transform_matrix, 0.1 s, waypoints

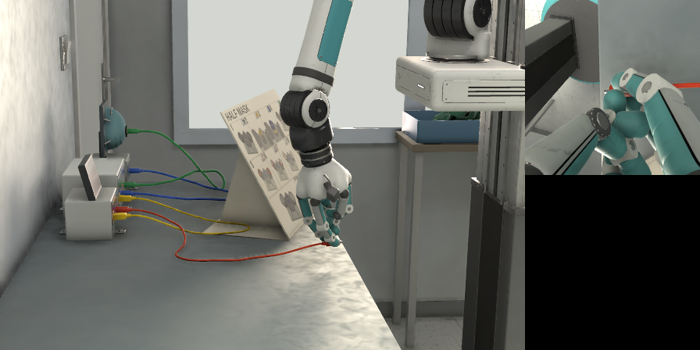R 357 286 52, -27 -10 -96, 61 -79 -9, 24, tips 0 31 90, 14 -7 150, 9 15 150, 8 -8 129, 18 4 106. Base. Camera 616 1827 515, -8 -97 -22, -100 8 1
matrix: 0.744 0.613 -0.266 0.357 0.611 -0.785 -0.101 0.286 -0.271 -0.088 -0.959 0.052; gripper: 0.024; thumb: 0.000 0.031 0.090; index: 0.014 -0.007 0.150; middle: 0.009 0.015 0.150; ring: 0.008 -0.008 0.129; little: 0.018 0.004 0.106
base: 0.000 0.000 0.000

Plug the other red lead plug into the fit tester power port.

matrix: 0.695 0.672 -0.255 0.359 0.669 -0.735 -0.115 0.281 -0.264 -0.091 -0.960 0.054; gripper: 0.025; thumb: 0.000 0.028 0.100; index: 0.012 -0.001 0.148; middle: 0.009 0.008 0.148; ring: 0.012 -0.016 0.119; little: 0.022 0.007 0.097
